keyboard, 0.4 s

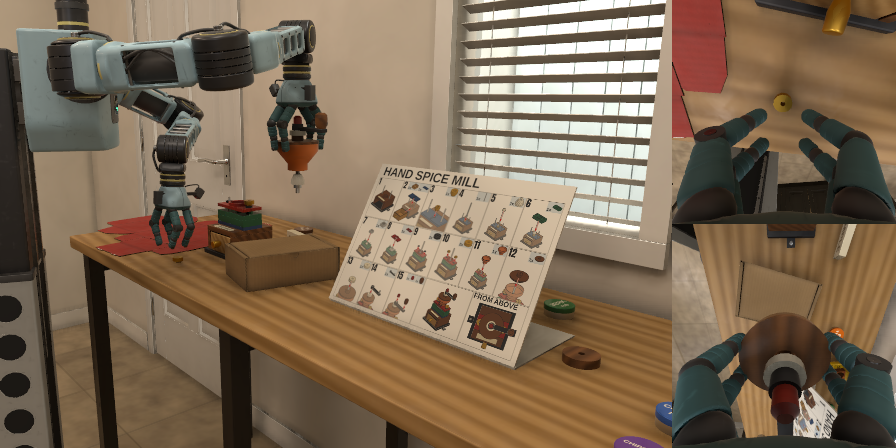R -82 104 1289, 0 100 0, 74 0 67, 76, tips 19 -45 131, 19 47 131, -19 47 131, -19 -45 131. L -396 348 1404, -5 100 -7, 78 0 -63, 35, tips 18 26 131, 19 -25 131, -19 -25 131, -19 25 131. Base. Camera 406, 0 21 98, 100 -1 0

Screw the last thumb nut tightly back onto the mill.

R> x15 ring -1 0 0 L> f1 w1 q1
